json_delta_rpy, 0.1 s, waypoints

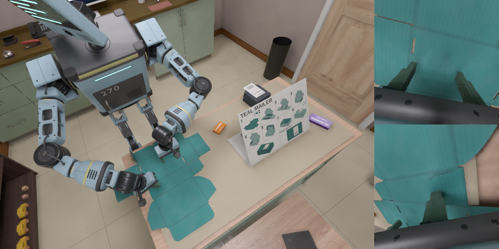R 564 -63 32, 1 43 -90, -4 -90 -43, 0. L 468 62 42, 0 1 -100, -2 -100 -1, 79. Base. Camera 948 -17 917, -56 24 -79, 50 86 -10

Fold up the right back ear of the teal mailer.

{"right": {"position": {"x": -2.4, "y": 3.7, "z": 4.0}, "rotation": {"roll": 0.1, "pitch": -0.3, "yaw": -0.1}, "grip": 0.09}, "left": {"position": {"x": 35.3, "y": 60.4, "z": 30.0}, "rotation": {"roll": 0.0, "pitch": 0.3, "yaw": 0.6}, "grip": 0.29}, "base": {"forward": 0.2, "left": 0.1, "turn_left": 0.0}}
